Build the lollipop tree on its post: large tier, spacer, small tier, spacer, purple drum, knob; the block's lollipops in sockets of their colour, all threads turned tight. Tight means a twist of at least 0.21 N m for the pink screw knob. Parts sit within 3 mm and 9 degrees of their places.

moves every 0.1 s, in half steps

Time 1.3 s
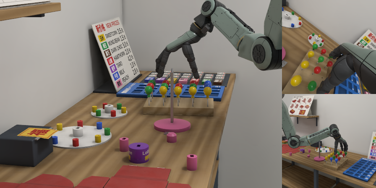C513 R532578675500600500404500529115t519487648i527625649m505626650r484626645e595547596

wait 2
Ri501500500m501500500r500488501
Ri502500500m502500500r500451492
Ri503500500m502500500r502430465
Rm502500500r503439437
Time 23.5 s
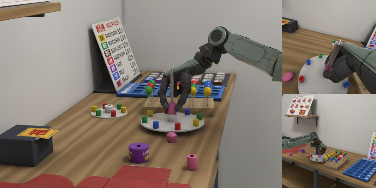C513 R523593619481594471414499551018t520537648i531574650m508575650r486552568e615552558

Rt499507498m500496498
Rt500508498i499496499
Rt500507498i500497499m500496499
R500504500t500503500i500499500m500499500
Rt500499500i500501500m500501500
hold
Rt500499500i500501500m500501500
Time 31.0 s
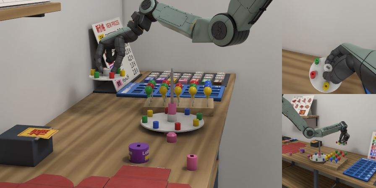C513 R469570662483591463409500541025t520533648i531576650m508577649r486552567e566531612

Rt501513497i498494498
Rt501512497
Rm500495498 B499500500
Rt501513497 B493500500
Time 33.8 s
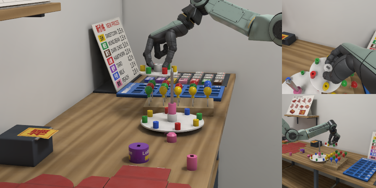C513 R513562647486591462407500536025t520533649i531577650m508577650r486552567e609530600

R513436465500474500500
R518444449500468500500
R521456437500468500500
R523468432498468500500
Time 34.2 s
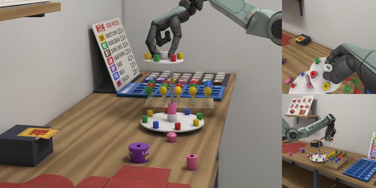C513 R518551635494592461401500514025t520533649i531577650m508577649r486552567e607530600

R526478428498470500500
R523486432498474500500
R518498443498482500500
R515510459498490500500
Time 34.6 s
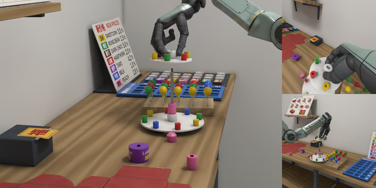C513 R522549623500592460400499498025t520533649i531577650m508577649r486552567e609533595

R508518479
R503520492498498498500
R500512500
hold
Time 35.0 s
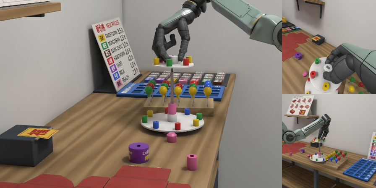C513 R523553620502591459400500496025t520533649i531577650m508577649r486552567e610534594

hold
hold
R498504498504498500500
R494510496508496501500
R496516496506496498500
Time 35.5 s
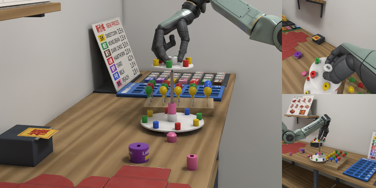C513 R523554619502593462400500495025t520533649i531577650m508577649r486552567e610535593

R500522498
R500526500
R500528500
R500536500
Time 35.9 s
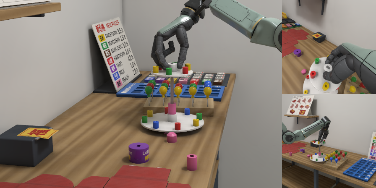C513 R522560619503593463400501494025t520533649i531577650m508577649r486552567e610535592

R500548500500502502500
R500562500
R502572500500504500500t501513497m500494498
R500572500
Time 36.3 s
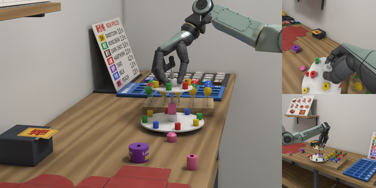C513 R523571619503593463400501495025t520533649i531577650m508577649r486552567e613538589

R500562500
R500542500502502500500
R500524500
R500510500
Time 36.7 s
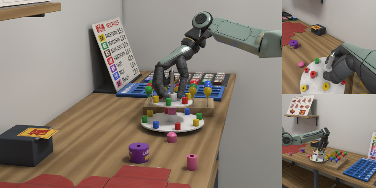C513 R522583619502593463400501497025t520533649i531577650m508577649r486552567e614539588

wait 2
R500502500t500507499i500497500m500497499
Rt499500500i500499500m500499500
Rt500499500i500501500m500501500
Rm500501500
Rt500499500i500501500m500501500
R500498500i500501500m500502500
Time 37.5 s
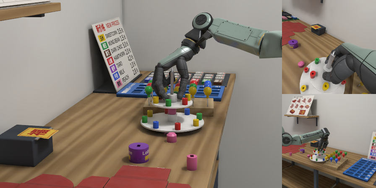C513 R522584619502593463400501497028t520531649i531578650m508578649r486552567e614539588

R500484498t500495500i500505500m500506500r500500501
R500468498t500493500i500509500m500510500r500498506
R500446496m500508500r500497508
R501430492t500497500r500497508
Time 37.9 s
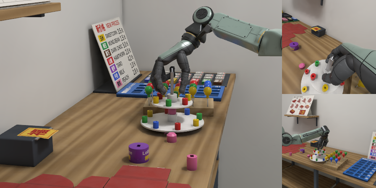C513 R523577619502593463400501497042t519525649i531586650m508587650r486550572e614539588

R502428476504502500500m500501500r500499506
R503436456506502500500r500500504
R507454436506502498500r500500503
R506474420508504499500
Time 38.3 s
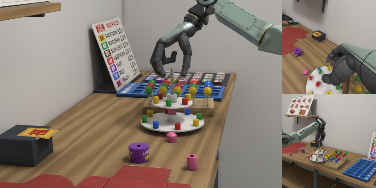C513 R523563610501595467400501499045t519524649i531587650m508588650r486548579e615541583

R507496406508506499500
R508512400510506499500
R510524398512506499500
R510530398512506501500
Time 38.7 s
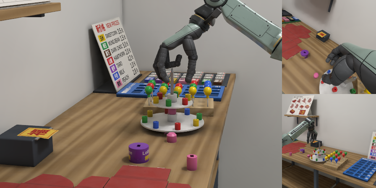C513 R525565589500597476400502504045t519524649i531587650m508588650r486548579e623547569

R510536402514506501500
R507540404514506499500
R507542404512506499500
R507542404512506501500
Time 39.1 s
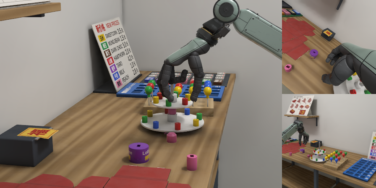C513 R526573567500599487400501509045t519524649i531587650m508588650r486548579e634551558

R509542404512506501500
R509544406512506499500
R507546406510506499500
R507548408508504501500
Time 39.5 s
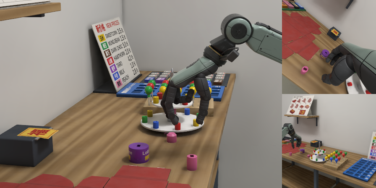C513 R528583546500600497401501515045t519524649i531587650m508588650r486548579e640552553

R506546418506502500500
R507544434504502500500
R503536460
R501526482
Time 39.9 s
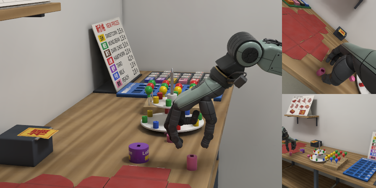C513 R529593532500600501401500516045t519524649i531587650m508588650r486548579e642552551

R500514494
hold
hold
R502510502t500503500i500498500m500499500
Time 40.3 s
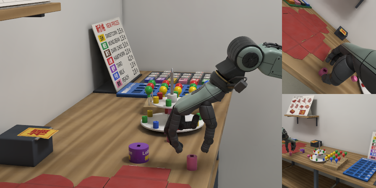C513 R529595531500600500401500516045t519524649i531587650m508588650r486548579e642552551

R502520502t500506500i500495500m500495500
R502530502t500509500i500492500m500492500
R500534500t500511500i500490500m500490500
R500528500t500501500i499500500m500497500
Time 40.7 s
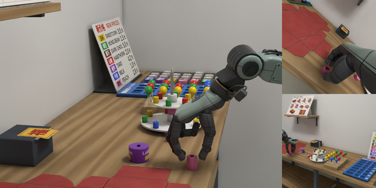C513 R529601532500600500401500516028t520533649i531580650m508581650r486548579e643552551

R500518500t501509498i499496499m500496499r500500499
R500510500t500501500i500498500m500499500r500500501
Rt500504500i500496500m500496500
Rt499497501i500500501m500496501r500500501
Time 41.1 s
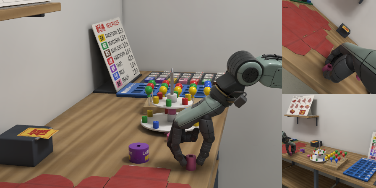C513 R529604531500600500401500516022t520536649i531577650m508577649r487548580e644552551

Rt500506498i500497499m500498499r500500499
Rt501518494i499492497m500494497r500500497
Rt502521493i499491497m500494496r500500496
Rt501514496i499494498m500494498r500500496
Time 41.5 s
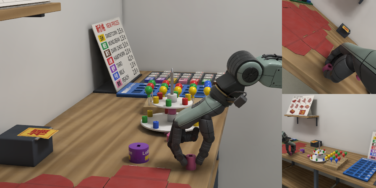C513 R529604531500600500401500516017t520539648i531576649m508576649r487548577e644552551

R500498500i499493499r500500496
R500494500i499493498r500500497
R500488500m499493497r500500497
R500478500t502512497r500501497
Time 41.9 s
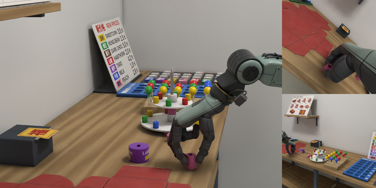C513 R529602531500600500401500516018t520539648i531575650m508576649r487548573e644552551

R500468500t502511497i499494498m500494498r500501497
R500466500m500495498r500501497
R500470500i499495499r500501497
R500482500t501511497
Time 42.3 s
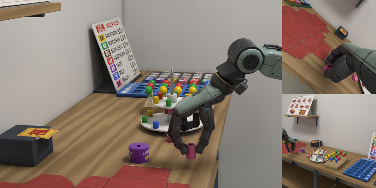C513 R529595531500600500401500516018t520539648i531575649m508576649r486550569e643552551

Rr500501498
Rr500502499
hold
R500498502
R499490512
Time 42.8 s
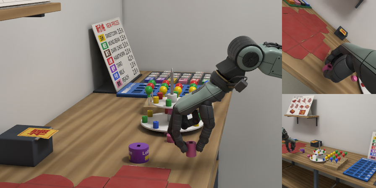C513 R529595532500600500401500516018t520539648i531576650m508576649r486552567e643552551

R498480526t501510497m500496498
R496470550500502500500m500496499
R495462570
R492454582500504500500t501511497m500495498
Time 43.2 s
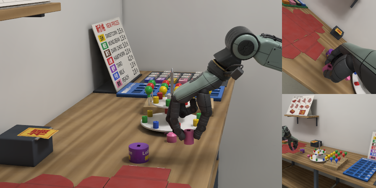C513 R529588542500600500401500517018t520539648i531576650m508576649r486552567e642552552

R491452588500506500500t501512497i499493498m500494498
R493452588500506500500t501514496m500493497
R493450590500506500500i499492498
R491450590502508498500t501515495i499491497m500492497
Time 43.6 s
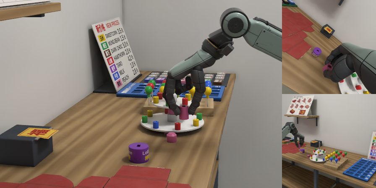C513 R527577562499600499402500521018t520539648i531576650m508576649r486552567e638552554

R491452590502508498500t501515496
R491452588502506500500
R491452590502508500500
R493452590500508500500t501514496i498493498m499494498
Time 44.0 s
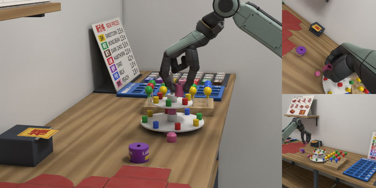C513 R525566582499600500404500527017t520539648i531575649m509575649r486552567e629550559

R493452588500506500500
R491454590502506498500t501513496i498494498
R491454590502506498500
R491456588500506500500t502512496m500495498
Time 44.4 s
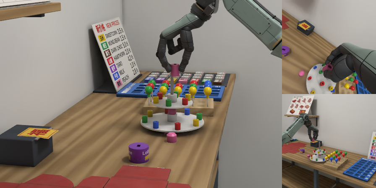C513 R524556602500600499405500531018t520539648i530575649m508575649r486552567e619546568

R494462584
R495476570502502500500
R496488552t501514496i499492498m500493498
R498504526t501516496
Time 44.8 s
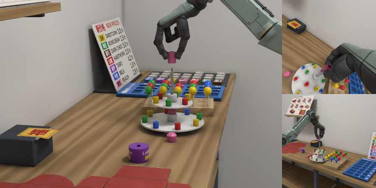C513 R523550618500600499406500533018t520539648i530575649m508575649r486552567e613542576

R500516506t501513496i499493498
R500514498t501511497i499494498m500495498
Rt501509498i499495499m500496498
Rt500508498
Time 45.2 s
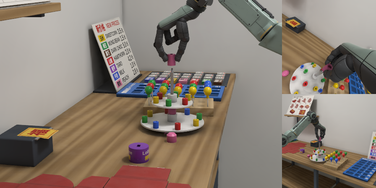C513 R523552619500600500406500533018t520539648i530575650m508575649r486552567e614543576

hold
Ri500496499
R502508498502500502500t501507498m500497499
R504516496504500504500
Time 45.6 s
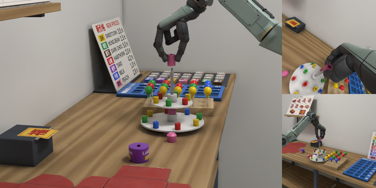C513 R523553619499600500406499533018t520538648i531575650m508576649r486552567e615543576

R504522496
R500524498
R500528500
R500530500
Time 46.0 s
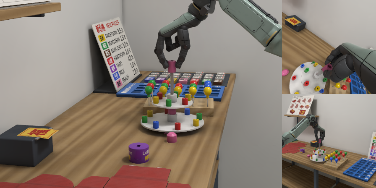C513 R523559618498600501406498533018t520538648i531575650m508576649r486552567e618545574

R500542500
R500554500
R500560500
R500556500
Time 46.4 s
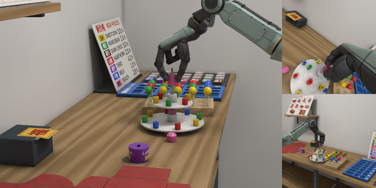C513 R523570618498600501406498533018t520538648i531575650m508576649r486552567e622546571

R500542500t500509498i499495499m500496499
R502524500t500508498i499496499
R500510500
R500502500t501507498
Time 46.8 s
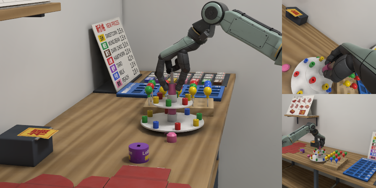C513 R523576618498600501406497533018t520538648i531575650m508576650r486552567e624547570

Rt501508498
Rt501507499m500497499
Rt500505499i499497499m500498499
Rt500502500i500499500m500499500
R500504500t500500499i500501500m500501500
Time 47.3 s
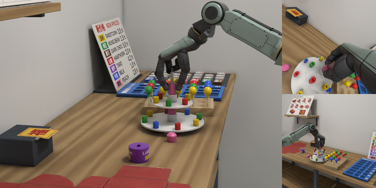C513 R523576618498600502406497533019t520538649i531576650m508576650r486552567e624547570

Rt500499500
Ri500501500m500501500
R500500500t500499500i500501500m500501500
R500496500t500497500i500503500m500503500
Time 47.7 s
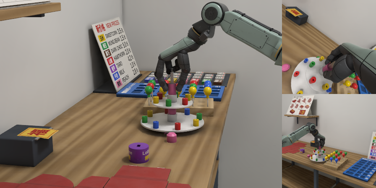C513 R523576618498600501406498533022t520536649i531577650m508577650r486552567e624547570

R500482500t500492500i500507500m500507500r500498503
R498466498t500490500i500509500m500509500r500497507
R497456490t500489500i500511500m500511500r500497508
R492456477t500489500i500511500m500511500r500498507
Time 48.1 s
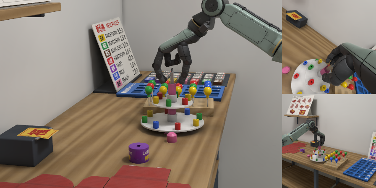C513 R523569617498600502406497533044t519525649i531588650m508588650r487549575e623547571

R482468452t500488500i500511500m500511500r500500505
R471486428t500488500i500511500m500511500r500500504
R465500411t500490500i500509500m500509500
R462510401498498498500
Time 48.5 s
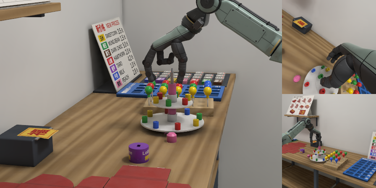C513 R516566600498600502406498533070t519512649i531601650m508601650r487548579e620547567

R462516401m500502500
R462520401498498500500
R463522403498498500500
R463524403
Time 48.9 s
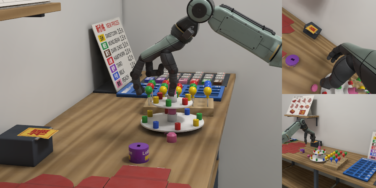C513 R507571578499600501405499532073t519510649i531602650m508602650r487548579e617546560

R461528403498496500500
R463534407
R465544409
R468554415500498500500
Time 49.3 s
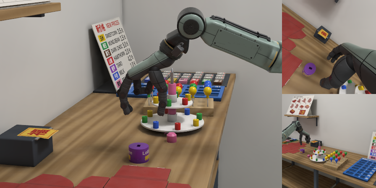C513 R499580557500600500405500530073t519510649i531602650m508602650r487548579e613545554

R475562434
R483568455
R492556477
R496536494
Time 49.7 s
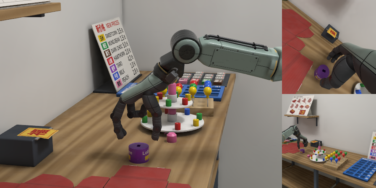C513 R495593548501600501405500530073t519510649i531602650m508602650r487548580e611544550

R500516500
hold
hold
R502510502498498500500t500502500i500499500m500498500
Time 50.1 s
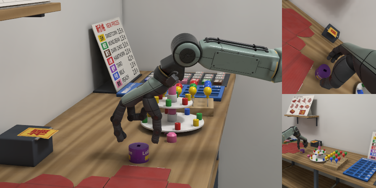C513 R495594548500600500404500529073t519510649i531602650m508602650r487548580e611544550

R502522502t500506500i500495500m500495500
R500532502t500509500i500492500m500492500
R500534502t500511500i500490500m500490500
R500528500t500499500i500499500m500498500
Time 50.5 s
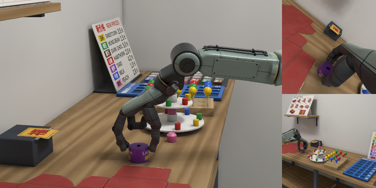C513 R496601548500600499404501529055t519520649i531593650m508593650r487548580e611544550

R502520500t500508499i499496499m500496499r500500499
R502510500t500499500i500498500m500498500r500500501
Rt500504500i500495500m500495500
Rt500499500i500499500m500499500r500500501
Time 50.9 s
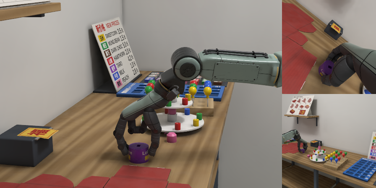C513 R496603548500600499404500529051t519521649i531590650m508590650r487548580e612544550

Rt501514498i499494499m500495499r500500498
Rt502525495i499490498m500490497r500500496
Rt502528494i499487498m499488497
Rt501522495i499488498r500500496
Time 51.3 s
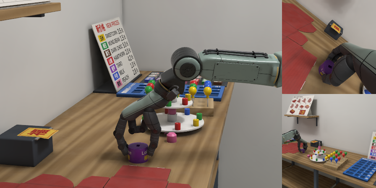C513 R496603548500600499404500529046t520525648i531590650m508590650r487548577e612544550

R500498500t501520496r500500497
R500494500t501518497i499490499m500490498r500500497
R500488500t501516497i499491499m500491498r500500497
R500478500t501514498i500493499m500493498r500501497
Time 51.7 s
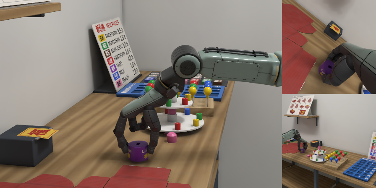C513 R496601548500600499404500529047t519524648i530589650m508589650r487548573e612544550

R500468500t501512498i500494499m500494498r500501497
R500464500t500510499i500495499m500495499r500501497
R500470500t500509499r500501497
R500482500t500508499i499496499
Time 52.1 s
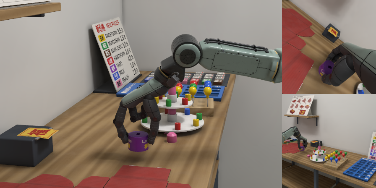C513 R496594548500600499404500529048t519523649i531589650m508589650r487550569e612544550

Rm500496499r500501498
Rr500502499
hold
R500498502t501509499
R505488512m500495499
